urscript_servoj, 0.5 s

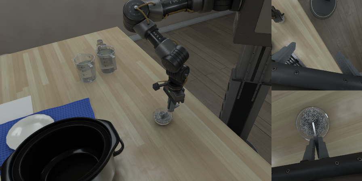R joints 87 60 -123 126 -63 -26 23, 355 -397 68, 5 -7 -100, -78 -62 0, 11. L joints 158 -7 -118 94 -40 64 -156, 384 -46 543, 0 0 -100, 0 100 0, 110. Torso joints 922. Camera 1085 -293 797, -72 -27 -65, -31 95 -5
servoj([1.5135, 1.0444, -2.1394, 2.1920, -1.1061, -0.4529, 0.4063]) # right
rq_move(230) # right
servoj([2.7601, -0.1139, -2.0560, 1.6392, -0.7059, 1.1242, -2.7293]) # left
rq_move(0) # left
set_torso([0.922])

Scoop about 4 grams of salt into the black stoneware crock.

servoj([1.5453, 1.0526, -2.1260, 2.2884, -1.1473, -0.4877, 0.4995]) # right
rq_move(254) # right
